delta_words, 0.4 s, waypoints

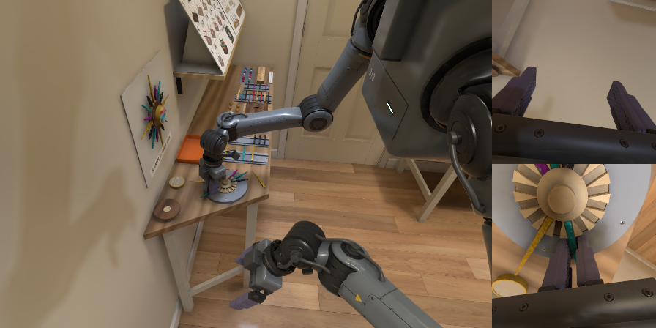R -103 766 716, -8 99 -7, 64 0 -77, 13. L 5 638 311, -56 83 5, -9 0 -100, 94. Base. Camera 794, 2 67 75, 100 -3 0

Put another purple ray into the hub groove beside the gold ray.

R right 1 up 21 away 7 ccw 2 open 9 L right 0 B500500500
